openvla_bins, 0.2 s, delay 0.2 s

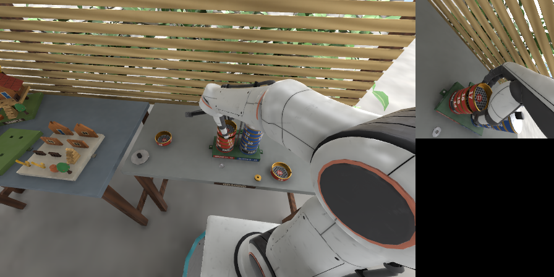R 89 -56 768, 27 63 73, 12 -77 62, 84, tips 22 13 177, 34 117 178, 9 118 178, -14 60 80, -31 59 73. Base. Camera 736, 0 -63 -77

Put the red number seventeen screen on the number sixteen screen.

128 132 134 128 128 128 129 128 128 128 128 128 128 128 128 128 128 128 128 128 128 128 128 128 128
